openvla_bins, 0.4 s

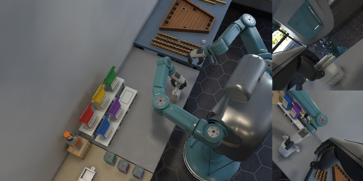R 353 -169 1558, 8 39 92, -93 -29 21, 27, tips 15 25 125, 21 68 125, 4 68 125. L 266 -26 1662, 6 45 89, -92 -32 23, 24, tips 15 -27 124, 21 -66 126, 4 -66 126. Base. Camera 1641, -6 -45 -89

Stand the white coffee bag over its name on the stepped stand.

135 113 132 129 132 133 72 128 128 128 128 128 128 128 128 128 128 128 128 128 128 128 64 128 128 128 128 128 128 128 128 128 128 128 128
